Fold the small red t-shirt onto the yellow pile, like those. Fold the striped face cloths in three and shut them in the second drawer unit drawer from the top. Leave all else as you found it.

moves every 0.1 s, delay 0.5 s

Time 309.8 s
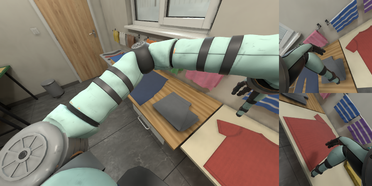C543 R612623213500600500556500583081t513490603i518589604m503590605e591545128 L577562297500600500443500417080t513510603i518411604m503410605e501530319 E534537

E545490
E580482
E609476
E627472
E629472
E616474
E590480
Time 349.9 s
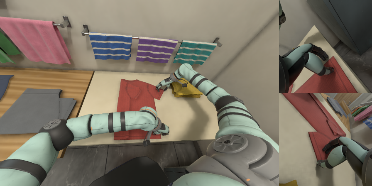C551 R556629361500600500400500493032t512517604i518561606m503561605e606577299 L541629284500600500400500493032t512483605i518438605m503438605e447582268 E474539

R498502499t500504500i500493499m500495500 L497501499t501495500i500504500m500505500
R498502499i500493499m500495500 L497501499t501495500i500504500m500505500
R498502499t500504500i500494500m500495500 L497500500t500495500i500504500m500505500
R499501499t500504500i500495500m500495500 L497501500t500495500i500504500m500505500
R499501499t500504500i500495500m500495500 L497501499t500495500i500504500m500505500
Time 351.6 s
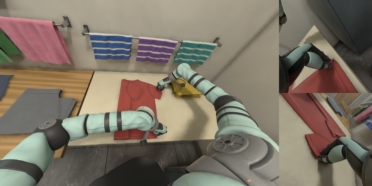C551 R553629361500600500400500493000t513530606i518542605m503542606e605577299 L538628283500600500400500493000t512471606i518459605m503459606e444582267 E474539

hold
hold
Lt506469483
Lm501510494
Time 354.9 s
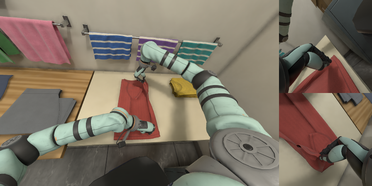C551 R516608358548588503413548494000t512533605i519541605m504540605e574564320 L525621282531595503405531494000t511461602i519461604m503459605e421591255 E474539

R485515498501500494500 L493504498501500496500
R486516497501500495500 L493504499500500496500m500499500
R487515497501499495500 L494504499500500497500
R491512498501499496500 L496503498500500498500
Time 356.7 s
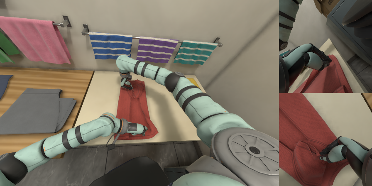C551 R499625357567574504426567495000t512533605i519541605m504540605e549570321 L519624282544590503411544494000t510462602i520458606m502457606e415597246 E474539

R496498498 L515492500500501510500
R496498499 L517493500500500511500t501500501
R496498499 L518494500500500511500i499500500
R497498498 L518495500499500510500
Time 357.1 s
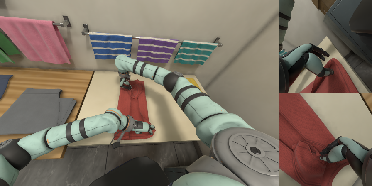C551 R497624357567574504426567496000t512533605i519541605m504540605e547569321 L523619282530595502405530494043t509489604i520434607m502434606e421587258 E474539

R497498498 L517496499499500509500t501500500i499501500m500501500
R497497498 L513497499500500507500t501499500
L509497500500500505500t501499500
L504498499
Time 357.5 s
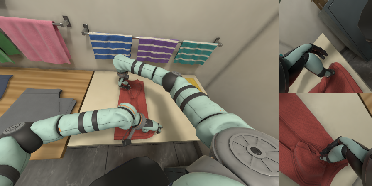C551 R495624357567574504426567496000t512533605i519541605m504540605e545569320 L530616282514599501401514494045t511490604i519432606m503432605e432577267 E474539

hold
hold
hold
L500498499
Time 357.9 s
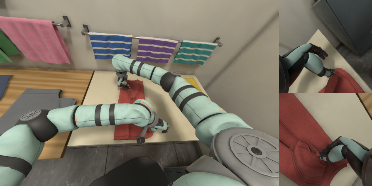C551 R494624356567574504426567496000t512533605i519541605m504540605e543569320 L536615283501600500400501494044t512489604i518432606m503432606e441571271 E474539

hold
R500498498 L500498499
L500498499
hold
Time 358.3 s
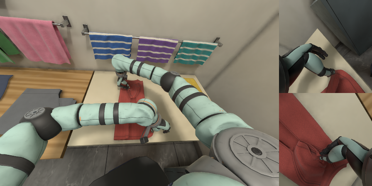C551 R494624356567574504426567496000t512533605i519541605m504540605e543569320 L537615283500600499400500494044t512489604i518432606m503432606e442571271 E474539

Rt505533482
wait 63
L498499498
L495500497501499500500
L493502496
L493505496
L495507497
L497508498
L498507498
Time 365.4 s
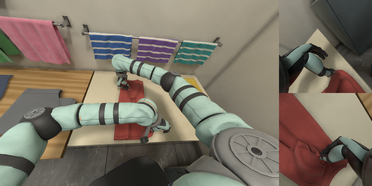C551 R494624356567574504426567496000t512533605i519541605m504540605e543569320 L536615282500600500400500494044t512489604i518432606m503432606e441571271 E474539

L499505499
hold
hold
hold
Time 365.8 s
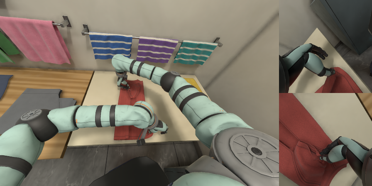C551 R494624356567574504426567496000t512533605i519541605m504540605e544569320 L534618282500600500400500493044t512489604i518432606m503432606e439573270 E474539

hold
hold
hold
hold
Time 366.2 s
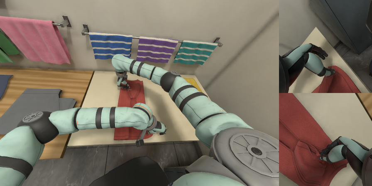C551 R494624356567574504426567496000t512533605i519541605m504540605e544569320 L533620282500600500400500493044t512489604i518432606m503432606e439574269 E474539

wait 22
Rm501489494
hold
hold
Ri496478488m502489494
Ri496478487
hold
hold
hold
hold
hold
hold
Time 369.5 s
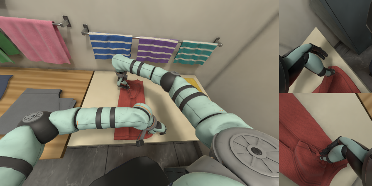C551 R494624356567574504426567496000t512533605i518541605m503539605e544569320 L533620282500600500400500493044t512489604i518432606m503432606e439574269 E474539

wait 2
L498500500
L497501501
L496503502
L496505503
L497506502
L498507501
L499506501
L499504500
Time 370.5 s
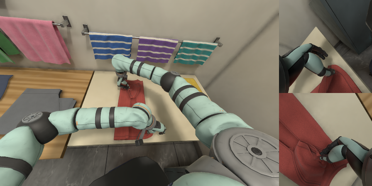C551 R494624356567574504426567496000t512533605i518541605m503539605e544569320 L532622283500600500400500493044t512489604i518432606m503432606e438575269 E474539

hold
hold
hold
Lt501495500i500506500m501505500
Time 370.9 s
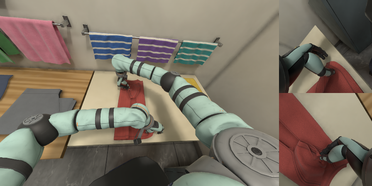C551 R494624356567574504426567496000t512533605i518541605m503539605e544569320 L532625284500600500400500493044t512489604i518432606m503432606e438576268 E474539

hold
Lt500495500i500506500m500505500
Lt500496500i500507500m500506500
Lt500496500i500507500m500505500
Lt500496500i500507500m500506500
Lt500496500i500507499m500506499
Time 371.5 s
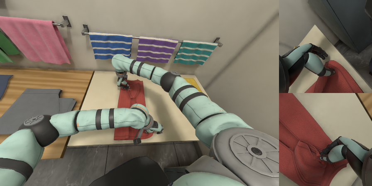C551 R494624356567574504426567496000t512533605i518541605m503539605e544569320 L532626284500600500400500493039t512487604i518435606m503435606e438577268 E474539

Lt500496500i500507500m500506500
Lt500496500i500506500m500505500
Lt500495500i500506500m500505500
Lt500495500i500507500m500505500
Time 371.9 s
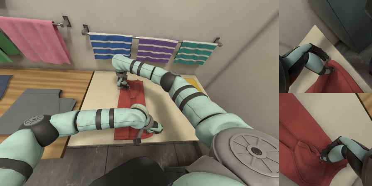C551 R494624356567574504426567496000t512533605i518541605m503539605e544569320 L532626284500600500400500493028t513483604i518443606m504441606e438577268 E474539

Lt500495500i500507499m500505500
Lt500495500i500507498m500505500
Lt500495500i500506498m500505500
Lt500494500m500506500
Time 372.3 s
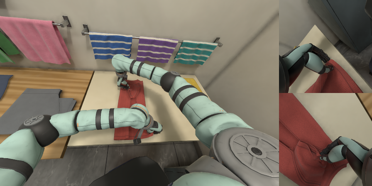C551 R494624356567574504426567496000t512533605i518541605m503539605e544569320 L532626284500600500400500493015t513478605i518451606m504448605e438577268 E474539

Lt500493500m500506500
Lt500492499m500506499
Lt500494499i499501500m500502499
Lt501488496i499506498m500504498
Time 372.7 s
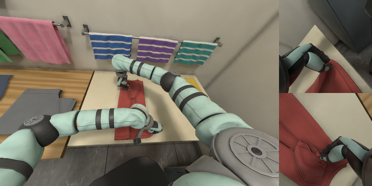C551 R494624356567574504426567496000t512533605i518541605m503539605e544569320 L532626284500600500400500493003t513473605i518459605m504454606e438577268 E474539

Lt501482494i498510496m501506497
Lt502478491i498513494m501507496
Lt502478492
hold
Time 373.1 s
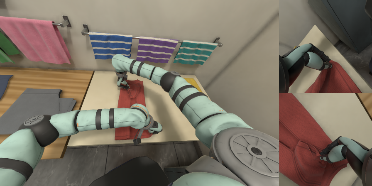C551 R494624356567574504426567496000t512533605i518541605m503539605e544569320 L532626284500600500400500493000t513471606i518458606m503459606e438577268 E474539

Lm500507496
L499499499
hold
L499498499
L499498498m501507497
hold
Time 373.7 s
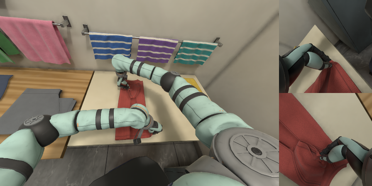C551 R494624356567574504426567496000t512533605i518541605m503539605e544569320 L532626284500600500400500493000t513469606i520459605m504460606e438577268 E474539

L499499499
Lm501507496
hold
Lt501478492
hold
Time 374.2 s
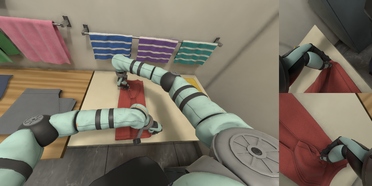C551 R494624356567574504426567496000t512533605i518541605m503539605e544569320 L531626284500600500400500493000t513469606i520459605m503461606e437577268 E474539

hold
hold
hold
hold
hold
hold
hold
hold
hold
hold
L499499498
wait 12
L499496497500500498500
L499493496500500497500
L497491494500500495500
L496490493501500494500
L495491493501500493500
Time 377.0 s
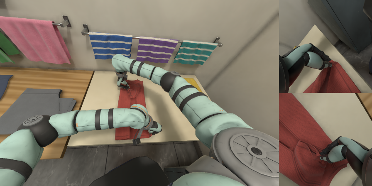C551 R494624356567574504426567496000t512533605i518541605m503539605e544569320 L531626284500600500400500493000t513469606i520459605m504460606e437577268 E474539

L494493494500500492500
L492496495500500492500
L491498495501500492500
L490498496501500491500
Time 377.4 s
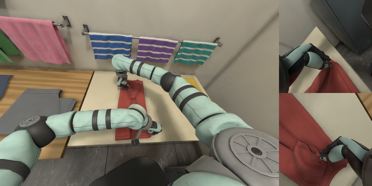C551 R494624356567574504426567496000t512533605i518541605m503539605e544569320 L530623282506600500400506493000t513469606i520459605m504460606e433579266 E474539

L489498497500500491500e483515484
L488499497500500492500e484514484
L488500497501500492500
L489501498500500492500
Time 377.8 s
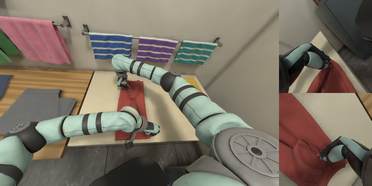C551 R494624356567574504426567496000t512533605i518541605m503539605e544569320 L528621280517598501402517493000t513469606i520459605m504460606e426584262 E474539

L489503498500500492500
L489505498501500492500
L490506498501500493500
L491505498500500495500
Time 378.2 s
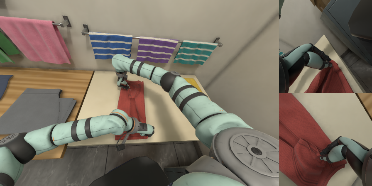C551 R494624356567574504426567496000t512533605i518541605m503539605e544569320 L523621280530595502405530493000t513469606i520459605m504460606e418590255 E474539

L494503498500500496500
L497501499
hold
hold
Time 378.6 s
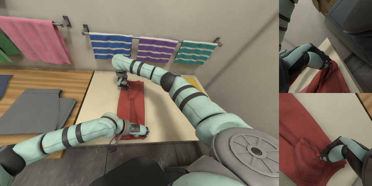C551 R494624356567574504426567496000t512533605i518541605m503539605e544569320 L519623279541591503409542494000t513469606i520459605m504460606e413594248 E474539

hold
hold
hold
hold
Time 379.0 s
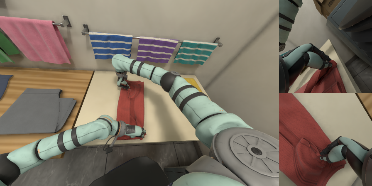C551 R494624356567574504426567496000t512533605i518541605m503539605e544569320 L517624279546589503411546494000t513469606i520459605m504460606e412596245 E474539

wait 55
L503497499500500502500
L506496499500500505500
L508496499500500508500
L510495500499500509500
L512495499499500510500
L512496499500500510500
L512497500500500510500
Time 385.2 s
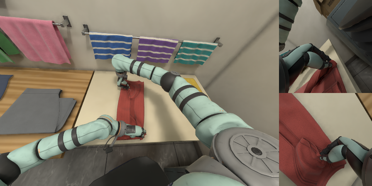C551 R494624356567574504426567496000t512533605i518541605m503539605e544569320 L518624279544590503410544494000t513469606i520459605m504460606e413595247 E474539

L512498500499500510500
L512499499499500510500
L512500499500500511500
L512502499500501511500
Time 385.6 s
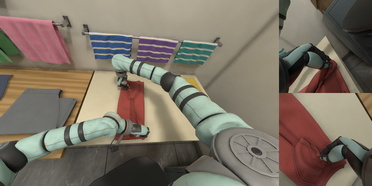C551 R494624356567574504426567496000t512533605i518541605m503539605e544569320 L522623279530595502405531493000t513469606i520459605m504460606e419589256 E474539

L512503500499500510500
L510502500499500508500
L507501499500500505500
L503500499
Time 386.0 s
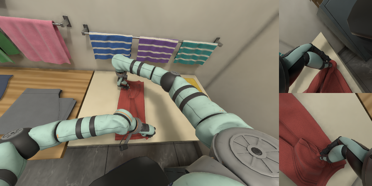C551 R494624356567574504426567496000t512533605i518541605m503539605e544569320 L526623280515599501401515493000t513469606i520459605m504460606e428582263 E474539

hold
hold
hold
hold
